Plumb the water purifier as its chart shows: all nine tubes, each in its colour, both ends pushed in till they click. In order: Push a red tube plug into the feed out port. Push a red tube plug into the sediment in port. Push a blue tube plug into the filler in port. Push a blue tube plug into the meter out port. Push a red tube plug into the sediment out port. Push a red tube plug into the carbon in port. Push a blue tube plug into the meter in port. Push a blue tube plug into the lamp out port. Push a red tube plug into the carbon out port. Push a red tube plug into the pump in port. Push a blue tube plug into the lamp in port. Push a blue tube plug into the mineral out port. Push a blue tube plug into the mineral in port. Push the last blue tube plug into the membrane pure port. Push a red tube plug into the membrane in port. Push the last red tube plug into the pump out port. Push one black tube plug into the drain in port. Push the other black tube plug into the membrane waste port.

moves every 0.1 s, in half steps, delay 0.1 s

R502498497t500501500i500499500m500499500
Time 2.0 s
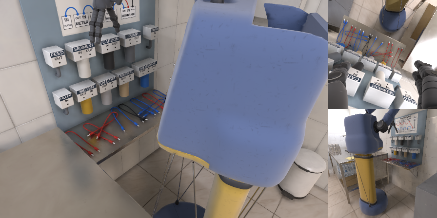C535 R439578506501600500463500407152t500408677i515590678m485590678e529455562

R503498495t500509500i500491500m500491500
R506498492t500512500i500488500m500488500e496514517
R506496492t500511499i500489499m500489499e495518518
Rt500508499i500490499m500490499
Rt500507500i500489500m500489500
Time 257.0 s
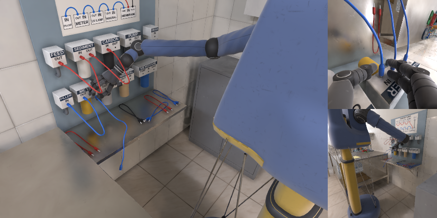C535 R414668511434566464458428445023t500476677i515522678m485522678e580607550

R506498494t500505500i500494500m500495500
Rt500506500i500494500m500494500
Rt500505500i500494500m500495500
Rt500502500i500494500m500499500
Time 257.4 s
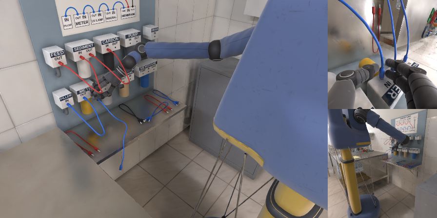C535 R415668510432565465458427446010t500483677i515515679m485517679e581608549

R499498497t500499499i500494499
Ri500493499
hold
Ri500494500
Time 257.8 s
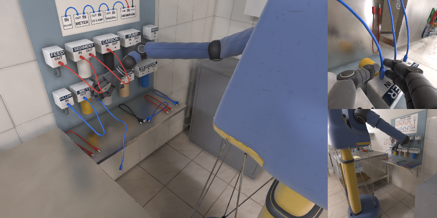C535 R415668510432565465458427446009t500482677i515509679m485517679e581608549

Ri500494499
Rt500505499i500496498m500495499
Rt500509497i500493496m500491497
Rt500514494i500489494m500488495
Rt500512495i500490495m500490496
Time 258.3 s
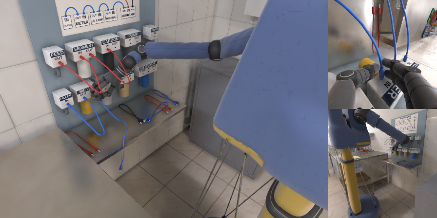C535 R415668510432565465458427446006t500483676i515507678m485515678e581608549

Ri500491496
Ri500491496m500490496
hold
Rt500512495i500490496m500489496
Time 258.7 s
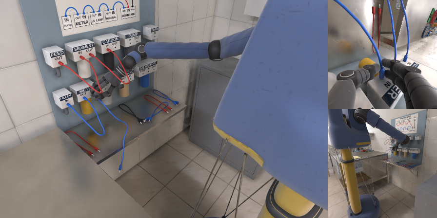C535 R415668510432565465458427446005t500484676i515506678m485515678e581608549

R499496497498500499500
R498494499491500492500t500513495
R496490502485500483500
R494492506488500485500t500514494i500489495m500488495
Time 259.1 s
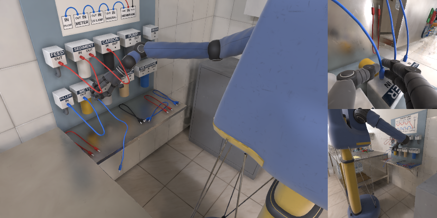C535 R415668510434565463456427448004t500483676i515506678m485515678e580607549

R489494505t500515494m500487495
R487496508
R487496513
R488498511
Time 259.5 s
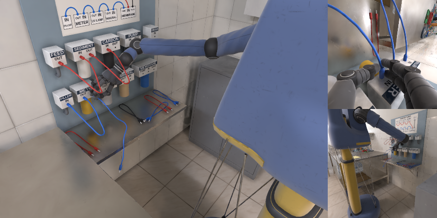C535 R414667511438567459452427452004t500484676i515505677m485515678e575605549

hold
hold
hold
R498498499e502496504
